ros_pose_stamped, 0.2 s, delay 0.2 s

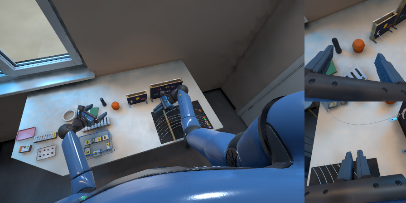R 512 -166 96, -8 76 -64, 100 4 -8, 12. L 579 194 168, 69 -51 -51, -67 -72 -17, 94. Base. Head -16 57. Camera 98 -19 893, 52 -15 -84, -28 -96 0
right_pose: {position: {x: 0.5115, y: -0.1658, z: 0.0959}, orientation: {x: -0.642, y: -0.640, z: -0.264, w: 0.329}}
right_gripper: {position: 0.0120}
left_pose: {position: {x: 0.5793, y: 0.1937, z: 0.1677}, orientation: {x: 0.794, y: -0.355, z: 0.482, w: 0.108}}
left_gripper: {position: 0.0940}
base: {forward: 0.0000, left: 0.0000, turn_left: 0.000}
head: {pan: -0.280, tilt: 0.995}

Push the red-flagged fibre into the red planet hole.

right_pose: {position: {x: 0.4882, y: -0.1942, z: 0.0781}, orientation: {x: -0.558, y: -0.743, z: -0.210, w: 0.305}}
left_pose: {position: {x: 0.5793, y: 0.1937, z: 0.1677}, orientation: {x: 0.794, y: -0.356, z: 0.482, w: 0.108}}
base: {forward: -0.0001, left: -0.0001, turn_left: 0.000}
head: {pan: -0.278, tilt: 0.995}
